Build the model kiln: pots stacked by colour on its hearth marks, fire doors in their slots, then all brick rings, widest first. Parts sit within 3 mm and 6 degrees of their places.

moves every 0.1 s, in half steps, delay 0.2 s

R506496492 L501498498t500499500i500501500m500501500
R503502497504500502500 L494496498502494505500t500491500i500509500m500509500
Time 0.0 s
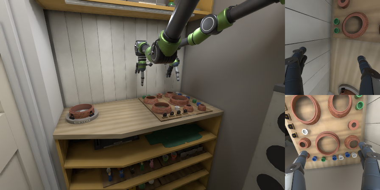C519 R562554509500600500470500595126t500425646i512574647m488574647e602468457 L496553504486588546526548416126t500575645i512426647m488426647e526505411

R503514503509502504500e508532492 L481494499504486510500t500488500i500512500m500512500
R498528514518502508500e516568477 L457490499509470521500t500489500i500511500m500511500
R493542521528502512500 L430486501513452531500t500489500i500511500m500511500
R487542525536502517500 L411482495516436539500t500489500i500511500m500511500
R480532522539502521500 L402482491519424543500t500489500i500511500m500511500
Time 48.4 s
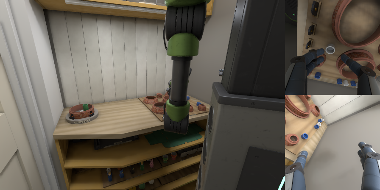C519 R627551458497535594527410534126t500425646i512574647m488574647e637574348 L562588467517598513438500579042t500530645i512471647m488471647e537575375

hold
hold
hold
hold
L498500499
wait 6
L500516496
L500534494
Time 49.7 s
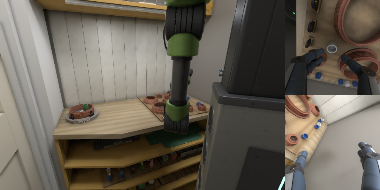C519 R627551458497535594527410534126t500425646i512574647m488574647e637574348 L563589468518597514438500579042t500530645i512471647m488471647e537575375

L500544494500502500500
L502542496
L501534498
L501524498
L499514497
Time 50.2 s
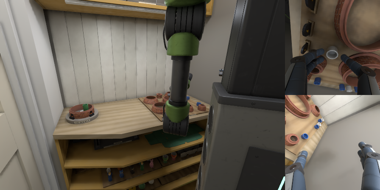C519 R627551457497535594527410534126t500425646i512574647m488574647e637574348 L563597467518597513439500579042t500530645i512471647m488471647e535575371

L499506497
hold
hold
Lt500496500i500505500m500505500
Lt500490500i500506500m500510500
Lm500505500
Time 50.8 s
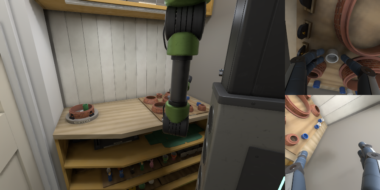C519 R627551458497535594527410534126t500425646i512574647m488574647e637574348 L563599467518597513439500579041t500529645i512472647m488472647e535575370

Lt500495500i500506500m500506500
Lt500499500i500502500m500502500
Lt500497499i500503499m500505499
L501496498t500498499i500501499m500504499
L501484498t500496499i500502499m500505499
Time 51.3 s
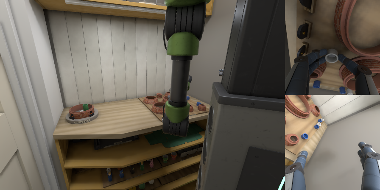C519 R627551458497535594527410534126t500425646i512574647m488574647e637574348 L563599467518597513439500579027t500522646i512479647m488477647e535575370

L498468499
L486440498t500496499i500503500m500506499
L469416496500498500500i500503499m500506498
L438410493500494500500t500495499
L406422491500490500500
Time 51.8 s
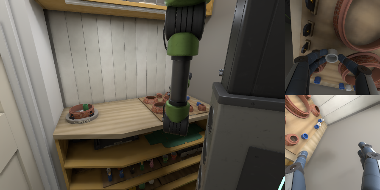C519 R627551458497535594527410534126t500425646i512574647m488574647e637574348 L561590467518597514439500579026t500522645i512480646m488478647e536575373

L381446489500484500500
L369464486500478500500
L365478486499470502500t500494498m500506498
L363486486499466502500t500493497i500503499m500507498
L364488488499464502500
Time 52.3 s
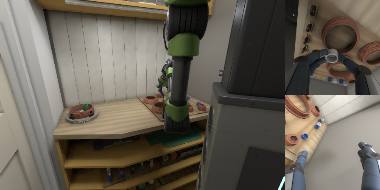C519 R627551458497535594527410534126t500425646i512574647m488574647e637574348 L536579465517597516429501570025t500522646i512480646m488479647e536575375

L362490487499462502500t500494498
L362490487501462503500
L363492486501462503500
L363490486499462502500
L362490487499462502500
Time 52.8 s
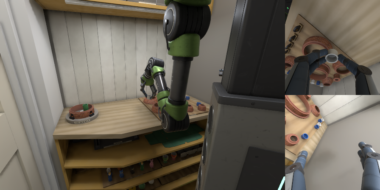C519 R627551458497535594527410534126t500425646i512574647m488574647e637574348 L506577463512597520413501549025t500521645i512480646m488478647e534575378

L362490487499462502500
L362490487499462502500
L362488487499462502500
L362488487499462502500
L362488487501462503500
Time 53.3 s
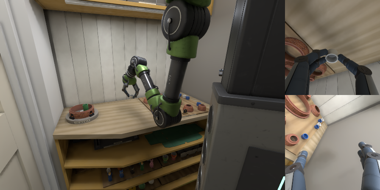C519 R627551458497535594527410534126t500425646i512574647m488574647e637574348 L476575461506597522403501522025t500521645i512480646m488479647e526574388

L364490488501462503500
L364488488501462503500
L364488488499464502500
L364488488499464502500
L364488488499464502500
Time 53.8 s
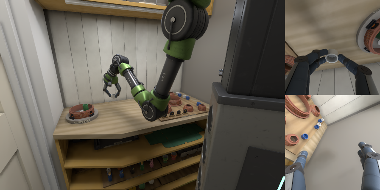C519 R627551458497535594527410534126t500425646i512574647m488574647e637574348 L443572459499597522400501492025t500521645i512480646m488479647e512569397

L363488486499464502500
L365490486502468501500
L365500486502474501500
L370514489501480503500
L389538490
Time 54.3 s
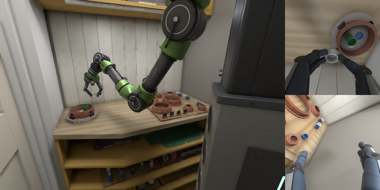C519 R627551458497535594527410534126t500425646i512574647m488574647e637574348 L416571456495598522405501470025t500521645i512480646m488479647e495560404

L417556491499494502500
L450558494
L477546497
L494528498
Lt500496499i500501500m500506498
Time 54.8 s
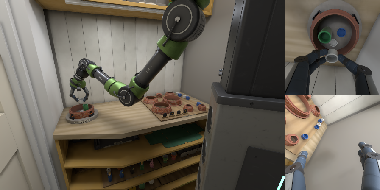C519 R627551458497535594527410534126t500425646i512574647m488574647e637574348 L398581455493598521406501465025t500521645i512480646m488479647e487555405

hold
hold
Li500502500
L501498498
hold
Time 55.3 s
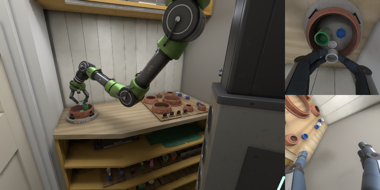C519 R627551458497535594527410534126t500425646i512574647m488574647e637574348 L398583455493598521406500465025t500521645i512479646m488478647e487555404

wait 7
L503496497
hold
hold
hold
L501514498501500498500
L501528498499500497500
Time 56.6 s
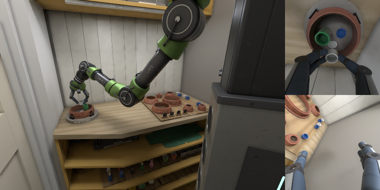C519 R627551458497535594527410534126t500425646i512574647m488574647e637574348 L398583455493598521406500465025t500521645i512480647m488478647e488555404

L502540496497500497500
L502542496
L502542496499500497500
L501538498
L501530498
